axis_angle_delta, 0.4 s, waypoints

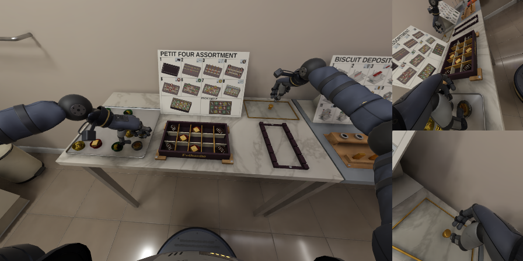R 741 -377 77, 1 0 -100, 100 -3 1, 14, tips 15 32 124, 24 62 125, 7 61 125, -10 40 66, -21 39 59. L 457 248 53, 0 -1 -100, -49 87 -1, 29, tips 16 -17 107, 16 -78 107, 6 -43 74, -10 -40 66, -22 -40 59. Base. Head 2 48. Camera 129 4 490, 67 3 -74, 4 -100 0

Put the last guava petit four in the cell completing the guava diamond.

right position: 0.0 0.0 0.0; gripper: 1.4; thumb: 0.0 0.0 0.0; index: 0.1 0.0 0.0; middle: 0.0 0.0 0.0; ring: 0.0 0.0 0.0; little: 0.0 0.0 0.0
left position: 0.6 14.9 -0.3; rotation: 0.04 -0.02 1.00 15.3; thumb: 0.0 -0.1 0.0; index: 0.0 0.0 0.0; middle: 0.0 0.0 0.0; ring: 0.0 0.0 0.0; little: 0.1 0.1 0.1
